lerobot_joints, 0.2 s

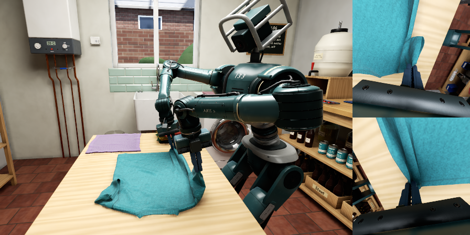R joints 104 20 -123 104 -69 63 -17, 365 -66 841, -23 1 -97, 97 -3 -23, 4. L joints 97 61 -104 121 99 -88 -33, 339 245 894, -21 1 -98, -98 3 21, 3. Torso joints 355. Base. Camera 529 846 1230, -18 -95 -26, -98 19 1
{"right_j1.pos": 103.5, "right_j2.pos": 20.2, "right_j3.pos": -122.6, "right_j4.pos": 104.0, "right_j5.pos": -68.6, "right_j6.pos": 63.5, "right_j7.pos": -16.7, "right_grip.pos": 4, "left_j1.pos": 96.5, "left_j2.pos": 60.8, "left_j3.pos": -104.2, "left_j4.pos": 121.1, "left_j5.pos": 98.7, "left_j6.pos": -87.6, "left_j7.pos": -33.0, "left_grip.pos": 2, "t1.pos": 355.3, "forward.pos": 0.0, "left.pos": 0.0, "turn_left.pos": 0.0}

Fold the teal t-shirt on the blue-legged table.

{"right_j1.pos": 101.8, "right_j2.pos": 19.9, "right_j3.pos": -120.9, "right_j4.pos": 98.5, "right_j5.pos": -63.9, "right_j6.pos": 67.9, "right_j7.pos": -22.2, "right_grip.pos": 6, "left_j1.pos": 96.6, "left_j2.pos": 55.9, "left_j3.pos": -102.7, "left_j4.pos": 111.5, "left_j5.pos": 103.7, "left_j6.pos": -91.5, "left_j7.pos": -37.6, "left_grip.pos": 0, "t1.pos": 355.3, "forward.pos": 0.0, "left.pos": -0.1, "turn_left.pos": 0.0}
